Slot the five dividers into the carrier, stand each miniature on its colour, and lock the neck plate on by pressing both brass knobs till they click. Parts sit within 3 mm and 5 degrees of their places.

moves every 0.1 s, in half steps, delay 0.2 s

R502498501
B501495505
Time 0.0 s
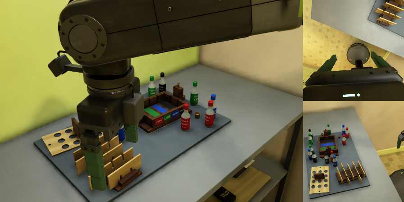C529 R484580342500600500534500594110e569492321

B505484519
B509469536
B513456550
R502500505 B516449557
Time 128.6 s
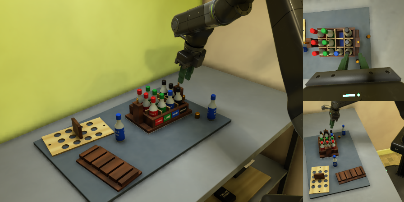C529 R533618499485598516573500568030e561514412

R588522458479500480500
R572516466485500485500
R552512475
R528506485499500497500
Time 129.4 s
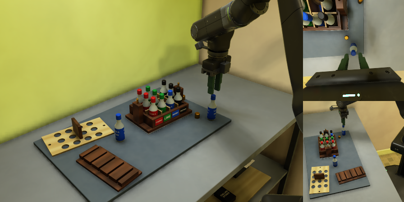C529 R555624489500600500573500569030e567512413

R499498497
hold
hold
hold
R499498497
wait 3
R501524498
R501546498
R501538498
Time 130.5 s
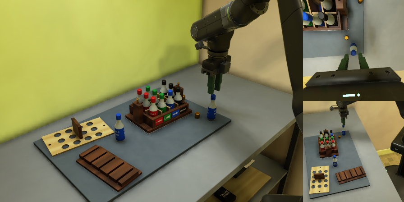C529 R555624489500600501573500569030e567513414

R499514497
R499502497500500500500
hold
hold
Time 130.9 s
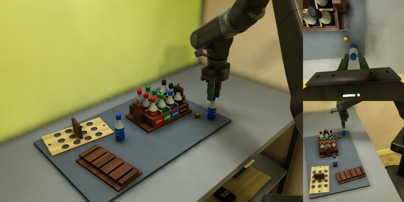C529 R555631489500600500573500568030e566515416

R501498498500500500479
hold
hold
hold
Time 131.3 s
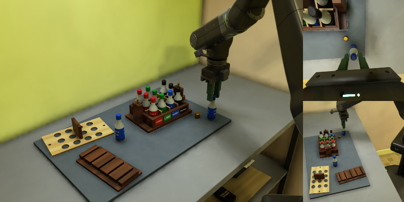C529 R555631489500600500573500569030e566515416

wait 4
R501478498
R498456499
R490428502
R482410504
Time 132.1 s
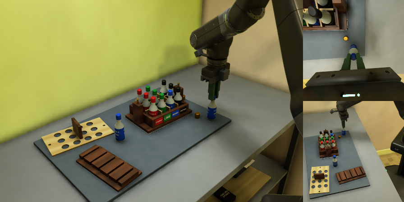C529 R555628489500600500573500569016e566514414

R468402508
R455406512
R440418520
R426432524
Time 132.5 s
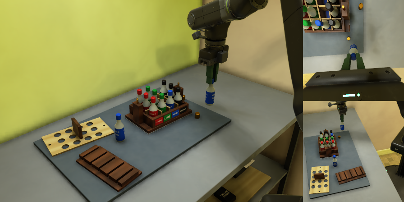C529 R551612490500600500573500569016e567510409

R414448529
R407458530
R404472531
R402484532
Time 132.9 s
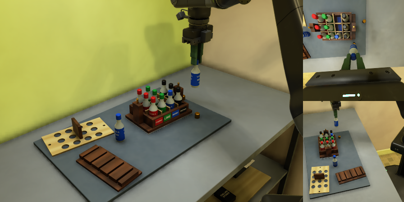C529 R533596497500600500573500568016e558515412

R403506532
R410528529
R429554523
R449574516
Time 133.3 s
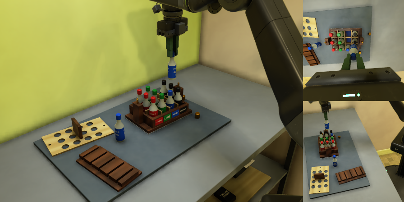C529 R511595504501600500573500568016e546528420

R474572506
R490556502
R501530498
R504512497
